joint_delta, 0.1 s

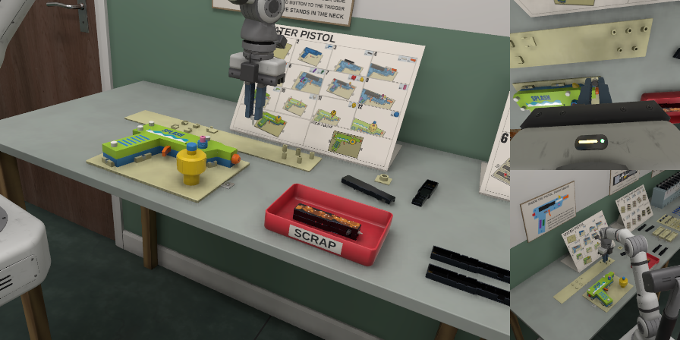R joints 20 30 88 0 61 -28, 601 -202 104, 0 0 -100, 13 -99 0, 12. Torso joints 384. Base. Camera -129 -692 397, 75 49 -44, 57 -82 8

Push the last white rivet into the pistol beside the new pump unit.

R483437601501465517488 B500500500
